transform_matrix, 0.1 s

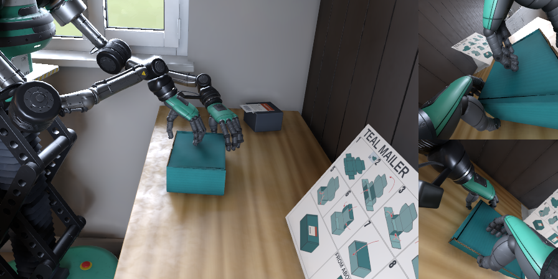R 488 37 935, -8 -1 -100, 99 9 -8, 59, tips 15 10 124, 21 84 125, 4 85 125, -13 84 122, -27 87 109. L 604 104 886, 21 -27 -94, -56 76 -34, 69, tips 15 -5 125, 21 -89 125, 4 -89 126, -13 -90 121, -28 -92 108. Base. Camera 678 -978 1419, -10 90 -43, 99 13 5
right matrix: -0.091 0.992 -0.083 0.488 0.996 0.091 -0.007 0.037 0.001 -0.083 -0.997 0.935; gripper: 0.059; thumb: 0.015 0.010 0.124; index: 0.021 0.084 0.125; middle: 0.004 0.085 0.125; ring: -0.013 0.084 0.122; little: -0.027 0.087 0.109
left matrix: -0.801 -0.559 0.213 0.604 -0.598 0.755 -0.267 0.104 -0.011 -0.342 -0.940 0.886; gripper: 0.069; thumb: 0.015 -0.005 0.125; index: 0.021 -0.089 0.125; middle: 0.004 -0.089 0.126; ring: -0.013 -0.090 0.121; little: -0.028 -0.092 0.108
base: 0.000 0.000 0.000

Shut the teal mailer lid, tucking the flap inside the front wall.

right matrix: -0.091 0.992 -0.088 0.489 0.996 0.090 -0.009 0.036 -0.001 -0.088 -0.996 0.934; gripper: 0.056; thumb: 0.015 0.014 0.124; index: 0.021 0.081 0.125; middle: 0.004 0.082 0.125; ring: -0.013 0.081 0.122; little: -0.027 0.084 0.109
left matrix: -0.802 -0.559 0.213 0.605 -0.598 0.756 -0.268 0.106 -0.011 -0.342 -0.940 0.889; index: 0.022 -0.089 0.126; little: -0.028 -0.092 0.109
